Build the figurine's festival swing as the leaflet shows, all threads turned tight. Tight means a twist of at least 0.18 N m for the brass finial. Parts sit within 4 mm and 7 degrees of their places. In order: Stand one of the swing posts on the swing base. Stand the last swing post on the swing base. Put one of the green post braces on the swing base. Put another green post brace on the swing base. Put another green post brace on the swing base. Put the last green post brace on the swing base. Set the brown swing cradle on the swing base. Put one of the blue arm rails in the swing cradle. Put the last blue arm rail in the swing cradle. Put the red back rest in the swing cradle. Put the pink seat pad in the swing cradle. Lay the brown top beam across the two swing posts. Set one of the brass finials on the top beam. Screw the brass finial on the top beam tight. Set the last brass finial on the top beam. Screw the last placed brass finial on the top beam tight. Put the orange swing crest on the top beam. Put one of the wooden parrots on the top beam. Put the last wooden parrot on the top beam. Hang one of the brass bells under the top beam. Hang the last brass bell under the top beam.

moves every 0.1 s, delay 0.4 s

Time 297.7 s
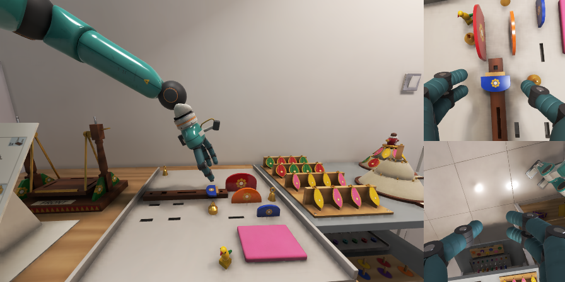C511 R615492198500600500400500509029t500476645i512523646m488523647e565415145 L498544353542590513495516401067t500543645i512459646m488458647e410455327 E546511

L505508510502498491500
L506509512503498489500
L506510513503499488500e504504503
L505510512502499487500e505503503
L504509511502499485500e502505502
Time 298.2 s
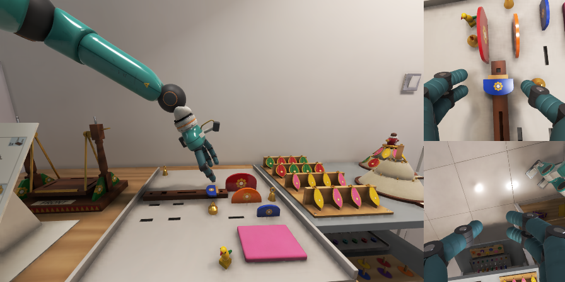C511 R615492198500600500400500509029t500476645i512523646m488523647e565415145 L499545355546588514497517402067t500543645i512459646m488458647e410456327 E546511

L502508509502500484500
L499508506502502484500
L497507502501503484500
L495505498500504484500
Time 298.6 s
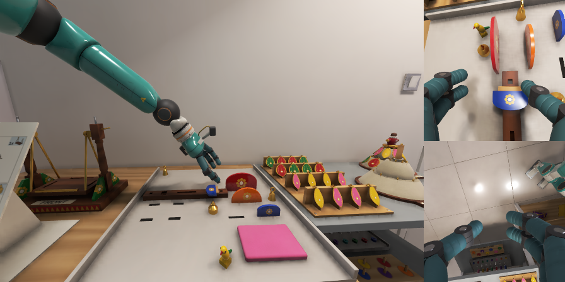C511 R615492198500600500400500509029t500476645i512523646m488523647e565415145 L502549360560578518503521402067t500543645i512459646m488458647e411457328 E546511

L492504495500504484500
L490502492499505486500
L490500490498505487500e502507502
L490500489498505489500
